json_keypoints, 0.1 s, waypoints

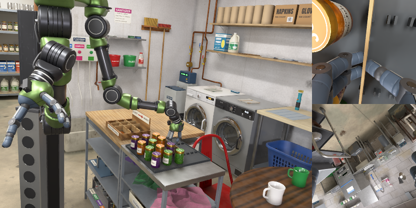R 287 -676 1304, 43 -70 -57, 88 19 43, 126, tips 0 -75 146, 12 74 147, -12 74 147. L 543 326 902, -9 -8 -99, 75 65 -12, 0, tips 0 9 144, 12 -7 146, -12 -7 146. Base. Camera 651 -1230 1549, -14 96 -25, 98 17 8
{"right": {"points": [235.8, -592.1, 1372.4, 222.6, -690.1, 1272.6, 351.7, -662.2, 1335.1], "thumb": [0.0, -74.9, 145.6], "index": [11.5, 73.6, 146.7], "middle": [-11.5, 73.6, 146.7]}, "left": {"points": [554.4, 336.2, 1021.1, 550.9, 332.9, 900.8, 535.9, 320.0, 903.2], "thumb": [0.0, 8.6, 144.1], "index": [11.5, -6.6, 146.1], "middle": [-11.5, -6.7, 146.0]}, "base": [0.0, 0.0, 0.000]}

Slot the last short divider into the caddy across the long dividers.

{"right": {"points": [236.1, -592.4, 1374.2, 222.2, -689.1, 1273.2, 351.7, -662.0, 1335.2]}, "left": {"points": [554.3, 336.3, 1021.4, 551.0, 333.1, 901.1, 535.9, 320.0, 903.5], "thumb": [0.0, -10.7, 133.9], "index": [11.5, 9.3, 138.2], "middle": [-11.5, 8.0, 138.4]}, "base": [0.0, -0.1, 0.000]}
